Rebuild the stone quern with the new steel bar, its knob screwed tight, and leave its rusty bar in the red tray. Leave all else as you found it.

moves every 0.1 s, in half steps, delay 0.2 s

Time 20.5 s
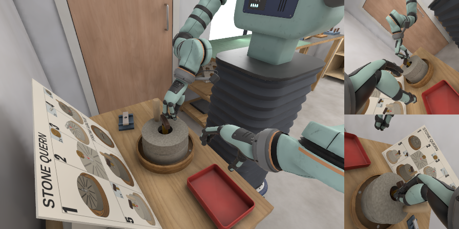C535 R498583366495600507432502427000t511539603i519538604m504541605e510549454 L526575319478594526561534429063t513499605i518423606m504423605e616534312

R460498471i498493497
R479496456
R494496452t502501499i501501500m500498499
R507496461t502498500i502502501m500499499e503478461
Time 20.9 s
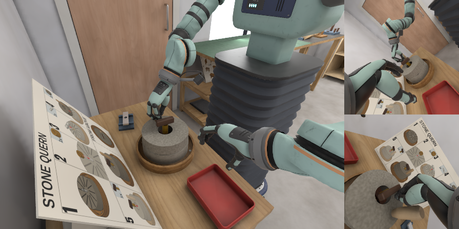C535 R488584360496600508431503427000t510540602i517538604m503542606e507544449 L525575319478594526562534429063t513499605i518423606m504423605e615534312

R515496476
R511496491i501501501m500499500
Rt501501500i500497499m500495499
R502496502t502505498i499494497m501494498
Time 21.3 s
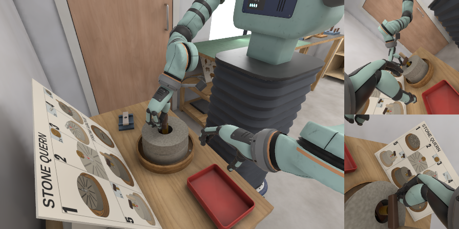C535 R490583354496600508431503427000t510539602i519540605m503543606e508541443 L526575319478594526561534429063t513499605i518423606m504423605e616534312

Rt502502500i499496499m501495499
R502494504
R497480508t502496501i500503501m500502499
R493468511498502500500t502486502i500513502m500512500
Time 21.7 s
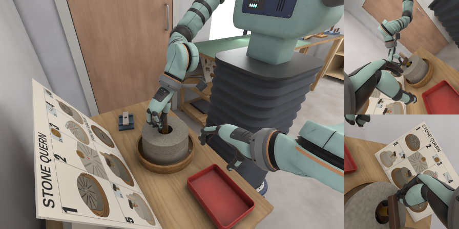C535 R490583354496600508432503427000t511538603i519538604m503541607e509541443 L525575319478594526561534429063t513499605i518423606m504423605e616534312

R499472512498510500500t502479502i500522502m500521501 L500496504
R506482515496520498500t502480501i500519501m500515499
R510490515494526497500t501488500i499514499m501511498
R514496516494530499500m501505499
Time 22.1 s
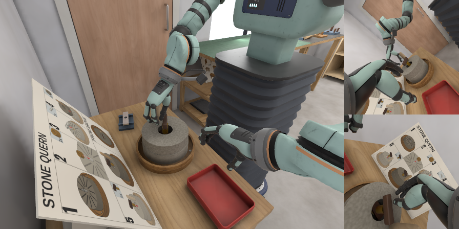C535 R490578356497600505424501435026t513519604i519558606m503559606e509542444 L525575319478594526561534429063t513499605i518423606m504423605e616534312

R514496516496530498500
R512496515496528498500
R512498513496524498500
R507496511496520498500
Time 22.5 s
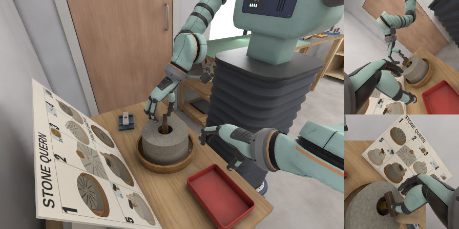C535 R493578359500600502413501451034t513516604i518562605m504563606e515547444 L525575319478594526561534429063t513499605i518423606m504423605e616534312

R505496507498528500500e514500484
R502498504500540500500e511488472
R502498502500546500500e508482465
R502496502500542500500e506480467
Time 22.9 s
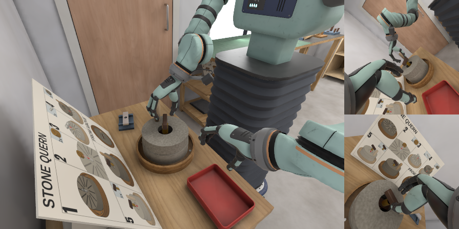C535 R494578360501600500403501477034t513516604i518562605m504563606e518547441 L525575319478594526561534429063t513499605i518423606m504423605e616534312

R500496502500526502500e501484478
R500496504500512502500
R500496504500504500500
hold
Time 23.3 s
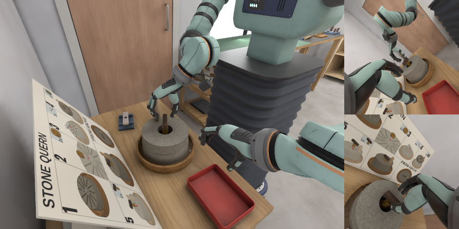C535 R494578360500600500400500494034t513516604i518562605m504563606e519545436 L525575319478594526561534429063t513499605i518423606m504423605e616534312

hold
hold
R500508502500502500500t500505500i500496500m500494499e490492499
R500520504e486490500
R500524504500504500500t500505500m500495500e490494501
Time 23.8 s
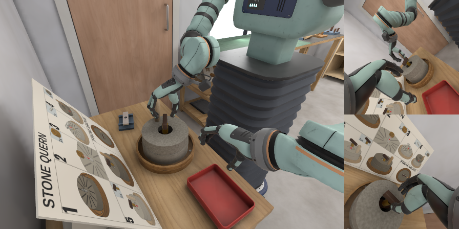C535 R494579360500600500400500495032t513517604i518562605m504562605e518544436 L525575319478594526561534429063t513499605i518423606m504423605e616534312

R500522504t500504500i500496500m500496500e492494499
R500510504t500504500i500496500m500496500e492492499
R500500504m500495500e492490499
Rt500504500i500496500m500495500e490490497
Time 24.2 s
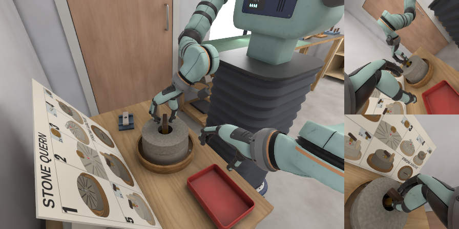C535 R494584360500600500400500497022t513522604i518557605m504556605e516543436 L525575319478594526561534429063t513499605i518423606m504423605e616534312

Ri500496500m500495500
Rt500504500i500496500m500495500
Rt500502500i500496500m500495500
Rt500499500i500496500m499500500
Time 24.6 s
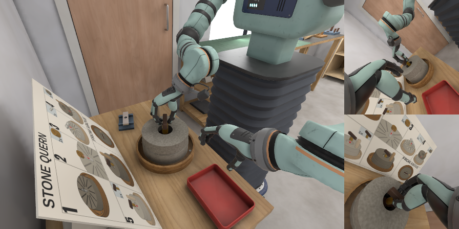C535 R494584360500600500400500497013t513525604i518552605m504550605e515542436 L525575319478594526561534429063t513499605i518423606m504423605e616534312

Ri500496500m500501499
Rt500501500i500499500m500499499
R502498502500496500500t500507499i499498499m500496499
R502496502500476500500t501512497i499495498m500494499
R500494504500454500500t501515496i499492497m500493498e454490534
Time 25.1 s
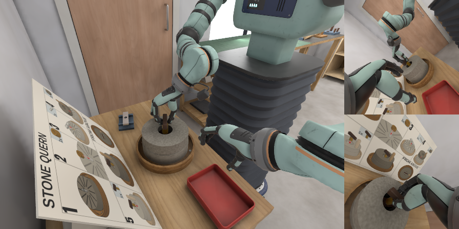C535 R494584360500600500400500496012t513525605i518549606m504550605e515542436 L525575319478594526561534429063t513499605i518423606m504423605e616534312

R500494504498444500500i500491497
R500494504498442498500i500490496
R500494504500440498500
R500494502500440500500t498513495
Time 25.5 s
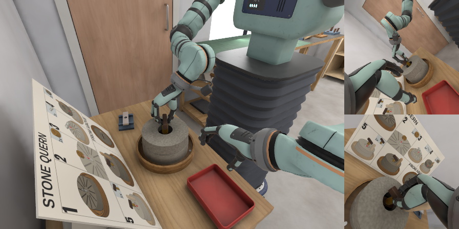C535 R494584360500600500407500463009t515527605i518550605m503548606e505539445 L525575319478594526561534429063t513499605i518423606m504423605e616534312

R500492504500442500500
R500492504500444498500
R500492504498450498500
R498492502498460500500
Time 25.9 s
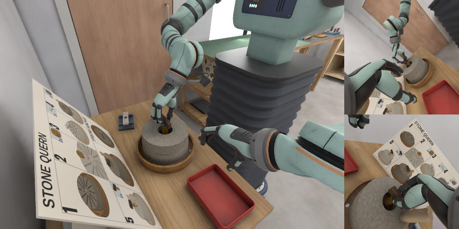C535 R494583360500600501433500426009t513527604i518549605m503548606e497535452 L525575319478594526561534429063t513499605i518423606m504423605e616534312

R498486502500464500500i499492497m501494497
R500480502500464498500
R502472502500470498500
R500466502500476500500
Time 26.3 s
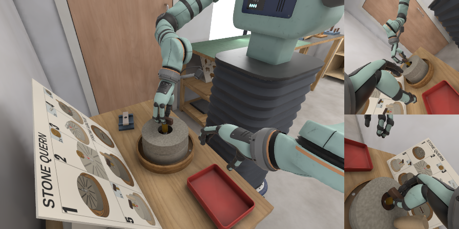C535 R494581360500600500459500409009t513526604i518548605m504548606e492530455 L525575319478594526561534429063t513499605i518423606m504423605e616534312

R500476504
hold
R500496502500500498500
hold
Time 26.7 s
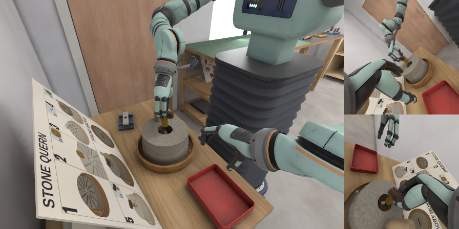C535 R494577360500600500473500404009t513526604i518548605m504548606e490527456 L525575319478594526561534429063t513499605i518423606m504423605e616534312

hold
R500470504
R500440504
R497416504
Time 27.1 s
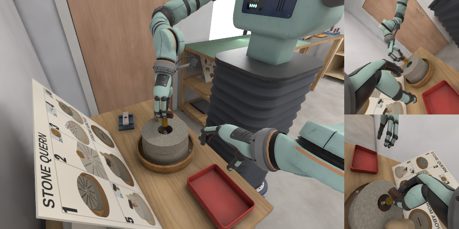C535 R494576360501600500473501404009t513526604i518548605m504548606e489525456 L525575319478594526561534429063t513499605i518423606m504423605e616534312

R485404508
R456424519500498502500t501514496i499493498m500493497
R421454532500498504500
R404480540502498504500
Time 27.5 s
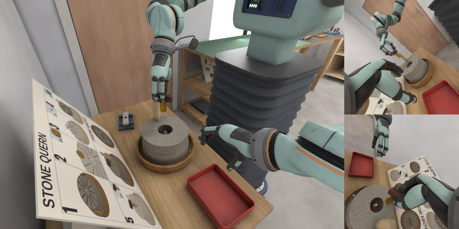C535 R491558361500600500473500404009t513526604i518548605m504548606e485516458 L525575319478594526561534429063t513499605i518423606m504423605e616534312

R400496542502498504500
R410520537502498504500
R423546532
R454574522
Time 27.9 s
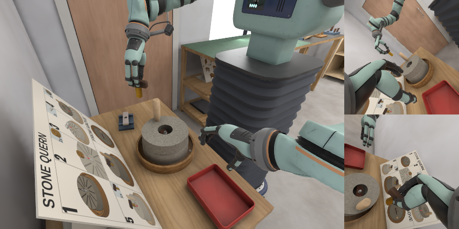C535 R468557370497600502475501403009t513527605i517549605m504548606e482513465 L525575319478594526561534429063t513499605i518423606m504423605e616534312

R483594510500500502500 L500498504
R498604502 L488502518500502500500
R504608502 L474508535500506500500
R504606503 L460512551498508498500
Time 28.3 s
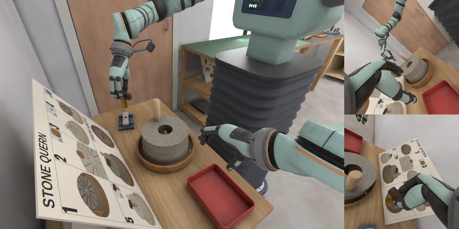C535 R461574372497600503475502403009t513527605i517549605m504548606e486523464 L525575320478594526561534429063t513499605i518423606m504423605e615535312

R502602504 L449516563496508498500
R504580502 L447518565496510498500
R506556501 L447518565498510498500
R504536502 L448518567498510498500
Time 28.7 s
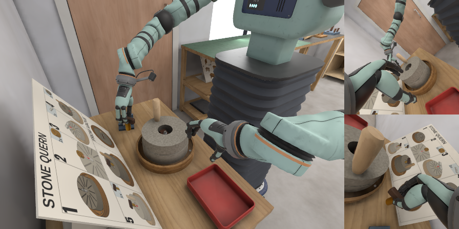C535 R461599373497600503475502403009t513527605i517549605m504548606e493533459 L514580333481595526556532424063t513499605i518423606m504423605e604538316

R504522502 L451516564496508498500
L460512553496506500500
R504502503 L471508540498506500500
L485504522
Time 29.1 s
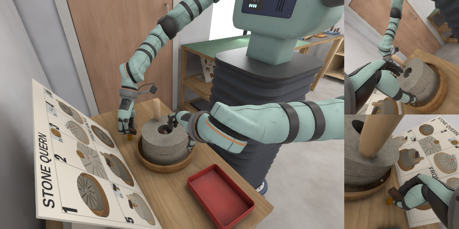C535 R461605372496600502475501403009t513527605i517549605m504547605e495535457 L504584345484595525552530420063t513499605i518423606m504423605e591540322

Rt499514495 L495500507
hold
hold
L500498502
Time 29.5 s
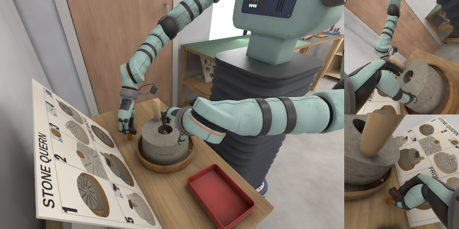C535 R461605373496600502475501403009t513526604i517549605m504547605e495535457 L501585349485596525550529419063t513499605i518423606m504423605e588541324

hold
hold
hold
hold
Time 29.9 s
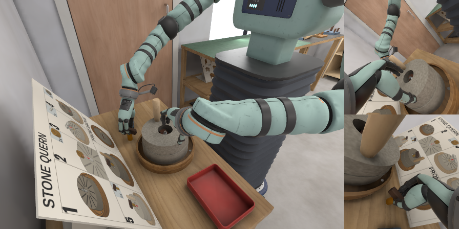C535 R461605373496600502475501403009t512526604i517549605m504547605e495535457 L501585349485596525550529419063t513499605i518423606m504423605e588541324

hold
L502496500
hold
L502498500
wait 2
R502500502t500511497i500495498m500495497 L502514502
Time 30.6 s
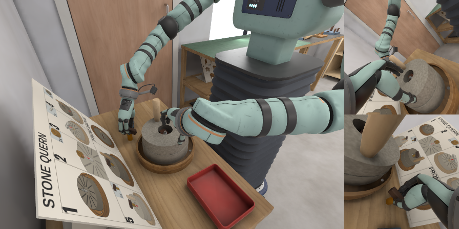C535 R461605373496600502475501403009t512526604i517549605m504547605e495535457 L501585349485596525550529419063t513499605i518423606m504423605e588541324

Rt500504499i500498499m500498499 L502530502
Rt500499500i500501500m500501500 L502536500
R504498502t500499500i500502500m500501500 L502534502
Rt500499500i500502500m500502500 L502518502
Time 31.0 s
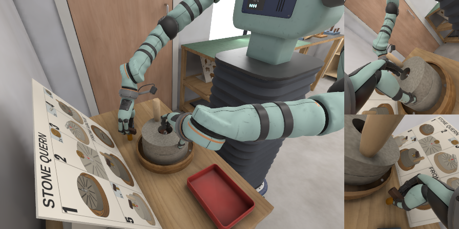C535 R461605373496600502475501403012t512525605i517549605m504548605e495535457 L501592349485596525550530419063t513499605i518423606m504423605e588543326

R504490502t500498500i500503500m500503500
R504470502t500495500i500506500m500507500 L504498502
R502450502498502500500t500490500i500511500m500513500
R500452502496512498500t500486500i500515500m500514500
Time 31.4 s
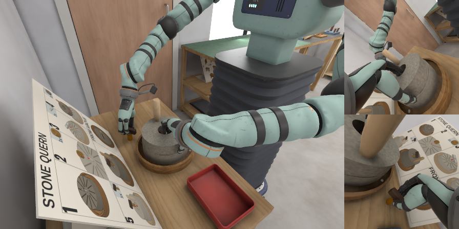C535 R461602372496600503475502403017t512523605i517553605m503552605e494534458 L501594349485596525550529419063t513499605i518423606m504423605e587544327

R500464504493524495500t500490500i500512500m500513500e490490517
R500474504491530493500 L500496502
R500482504489534493500
R499488510489534493500
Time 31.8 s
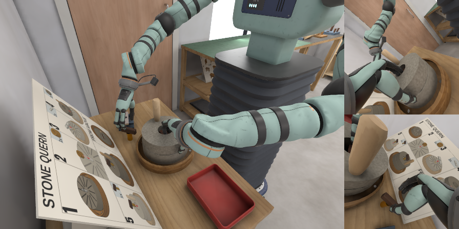C535 R461594373499600498460498408044t512511605i517567605m503567606e492532463 L501594349485596525550529419063t513499605i518423606m504423605e587543327

R496488521489534495500t501500500
R490492533491534495500
R487496542491534493500
R485498546489534493500
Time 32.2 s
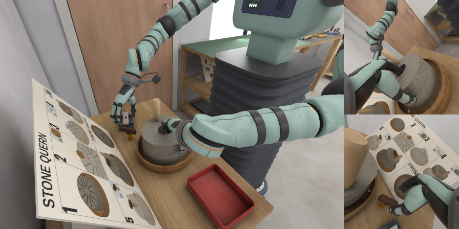C535 R459592378503599489435494425046t513510605i517568605m503569605e493537469 L501594349485596525550529419063t513499605i518423606m504423605e587544327

R484498548489534495500
R486498548489534495500
R486498548489534495500
R486498548491534495500
